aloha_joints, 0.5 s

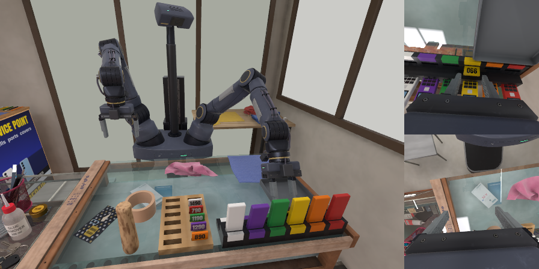R joints -51 10 -39 103 -14 74 17, 387 -182 1101, 0 0 -100, 0 100 0, 110. L joints 25 40 16 74 -37 32 6, 673 382 988, 57 3 -82, -6 100 0, 48. Torso joints 531. Base. Camera 1100 83 1405, -91 8 -40, 8 100 2
[0.430, 0.694, 0.280, 1.284, -0.639, 0.556, 0.112, 0.44, -0.894, 0.181, -0.674, 1.794, -0.238, 1.293, 0.298, 1.00, 0.531, 0.000, 0.000, 0.000]

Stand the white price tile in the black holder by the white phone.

[0.213, 0.601, 0.130, 1.499, -0.735, 0.472, 0.384, 0.51, -0.894, 0.181, -0.674, 1.794, -0.238, 1.293, 0.298, 1.00, 0.531, 0.000, 0.000, 0.000]
